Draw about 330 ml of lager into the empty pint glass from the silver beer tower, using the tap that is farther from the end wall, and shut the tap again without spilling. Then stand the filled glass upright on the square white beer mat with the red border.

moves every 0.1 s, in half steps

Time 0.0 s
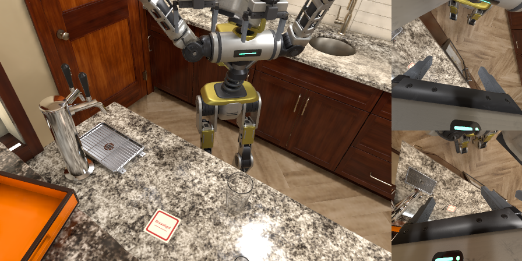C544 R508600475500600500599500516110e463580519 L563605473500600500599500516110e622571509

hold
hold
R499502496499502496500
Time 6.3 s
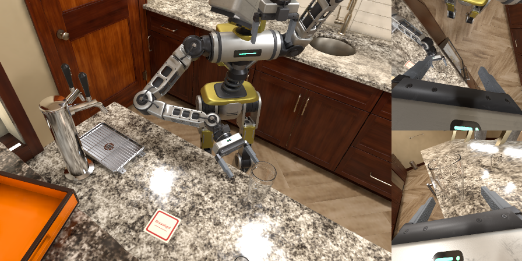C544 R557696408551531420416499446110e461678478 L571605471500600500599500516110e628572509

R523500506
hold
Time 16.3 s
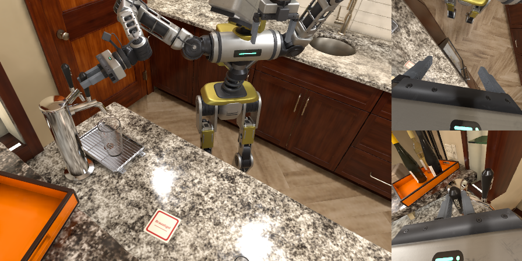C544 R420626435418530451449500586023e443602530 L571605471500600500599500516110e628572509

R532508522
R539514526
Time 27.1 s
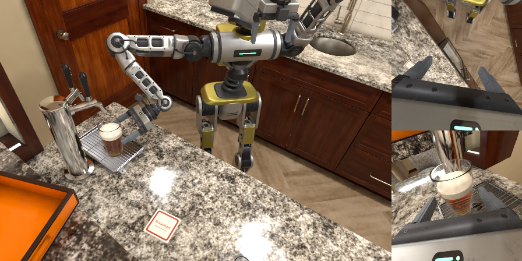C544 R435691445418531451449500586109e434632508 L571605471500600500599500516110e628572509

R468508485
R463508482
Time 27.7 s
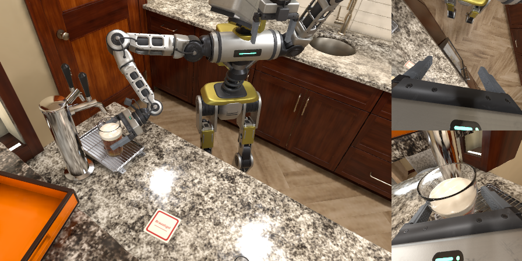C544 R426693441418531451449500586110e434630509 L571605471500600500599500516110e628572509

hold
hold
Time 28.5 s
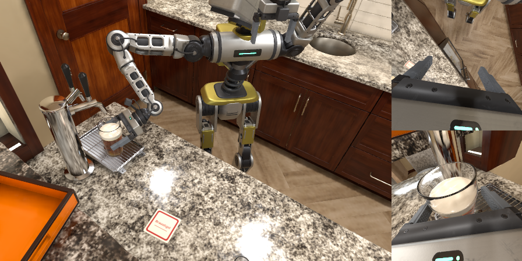C544 R426693441418531451449500586110e434630509 L571605471500600500599500516110e628572509

hold
R500500500500500500460
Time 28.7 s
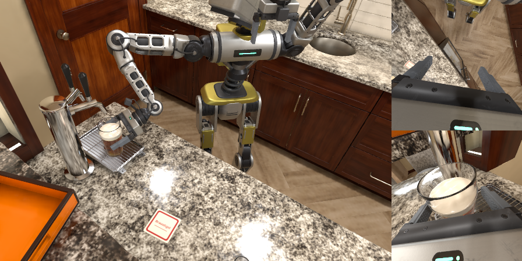C544 R426693441418531451449500586110e434630509 L571605471500600500599500516110e628572509

R500500500500500500460
R500500500500500500460
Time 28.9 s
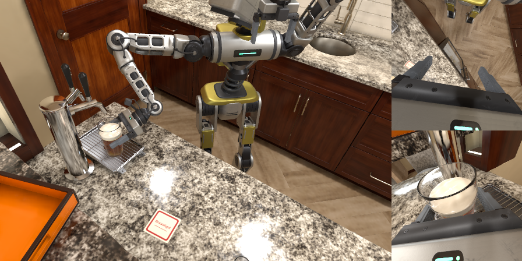C544 R426693441418531451449500586081e434630509 L571605471500600500599500516110e628572509

R500500500500500500460
R500500500500500500490
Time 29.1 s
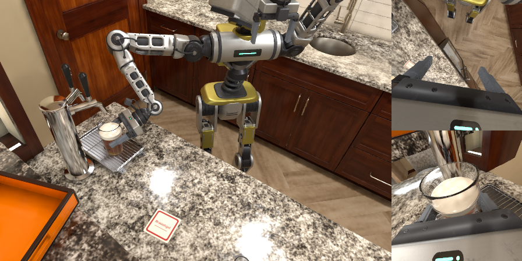C544 R426693441418531451449500586081e434630509 L571605471500600500599500516110e628572509

R500500500500500500490
R501494497500498500490
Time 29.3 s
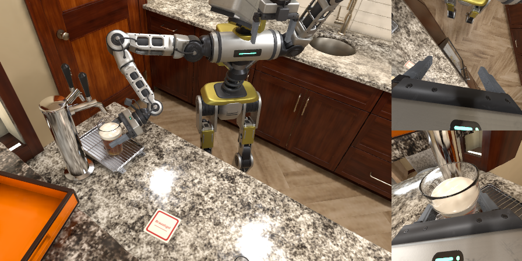C544 R426693441418531451449500586081e434630509 L571605471500600500599500516110e628572509

R506480494
R515472481498494501500
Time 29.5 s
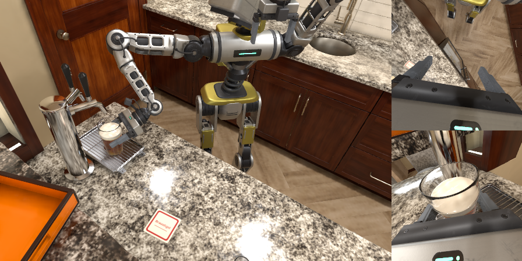C544 R426692440419531451448499585081e434629509 L571605471500600500599500516110e628572509

R530472461498486501500
R546480446500480500500
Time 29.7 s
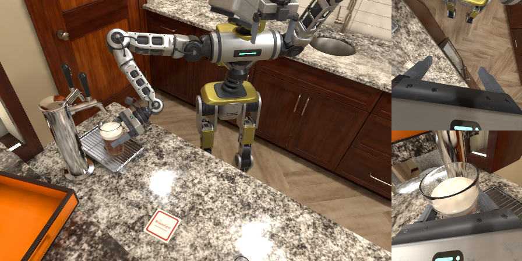C544 R428690438420531449446500584081e434629509 L571605471500600500599500516110e628572509

R558490430498474501500
R566498421498472501500
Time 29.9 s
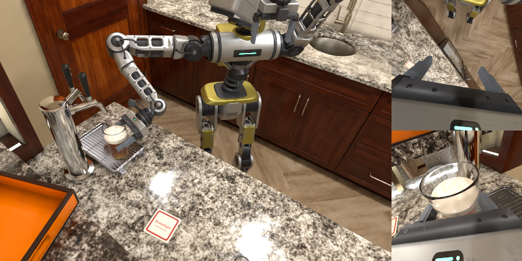C544 R435689429426531440437500578081e434634507 L571605471500600500599500516110e628572509

R569500418498470501500
R571498417498468501500
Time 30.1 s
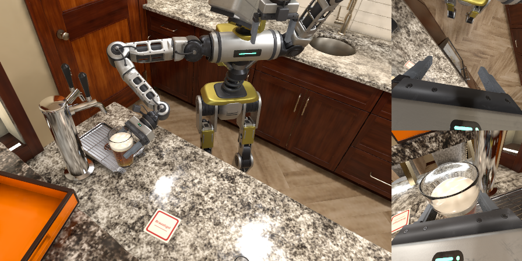C544 R441689422431531435431500573081e434643505 L571605471500600500599500516110e628572509

R571498417500468500500
R571498417500470500500
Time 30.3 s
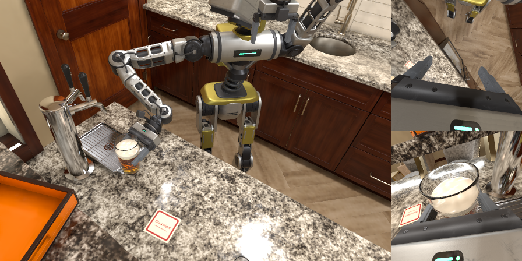C544 R448689414439531427423500564081e436650503 L571605471500600500599500516110e628572509

R571498417498470501500e521558466
R571500419498468501500
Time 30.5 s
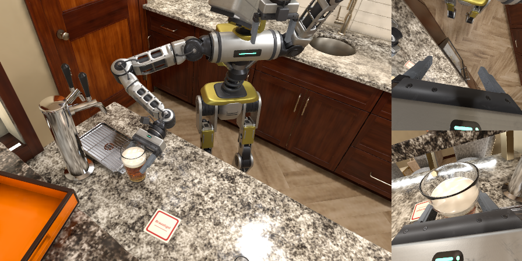C544 R457690402449531420415500553081e438657499 L571605471500600500599500516110e628572509

R573498419498468501500
R574498421500468500500
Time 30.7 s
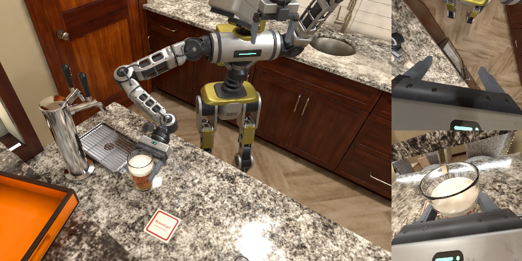C544 R465690394459531414410500543081e441663495 L571605471500600500599500516110e628573509

R574498421500468500500
R569498426500470500500
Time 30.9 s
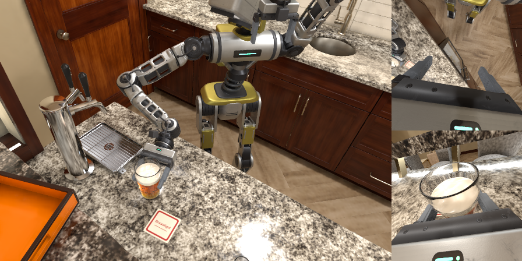C544 R470691387467531411406500535081e445667491 L571605471500600500599500516110e628573509

R563498434498474501500
R551496449498478501500
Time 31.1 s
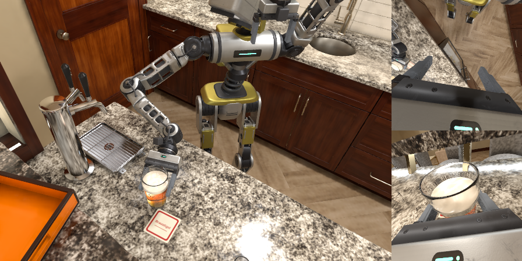C544 R477691379476531408403499525081e448670486 L571605471500600500599500516110e628573509

R539496463500482500500
R524496476499490498500
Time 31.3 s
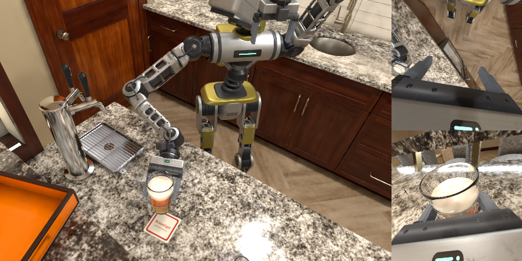C544 R483691373484531406401499517081e451671484 L571605471500600500599500516110e628573509

hold
R504496499500498500500
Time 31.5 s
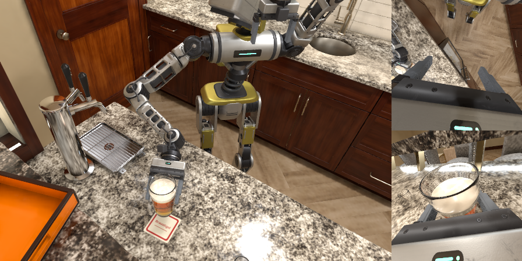C544 R484691372485531406401500515081e452671483 L571605471500600500599500516110e628573509

hold
hold
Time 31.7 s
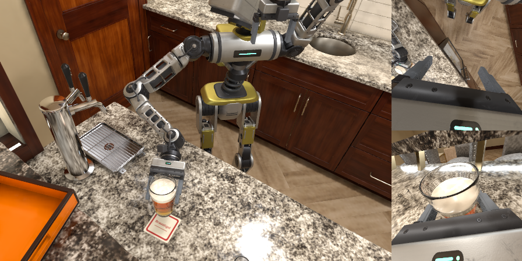C544 R484691372486531406401500515081e451671483 L571605471500600500599500516110e628573509

R500498492498500501500
R498502480
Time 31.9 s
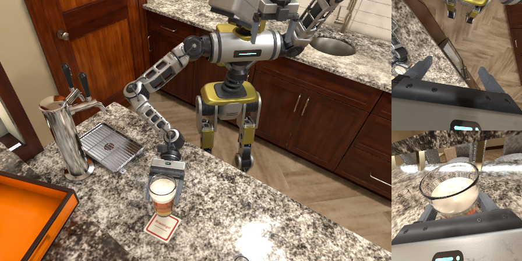C544 R484691371486531406401500515081e452671482 L571605471500600500599500516110e628573509

R496506466
R493508456
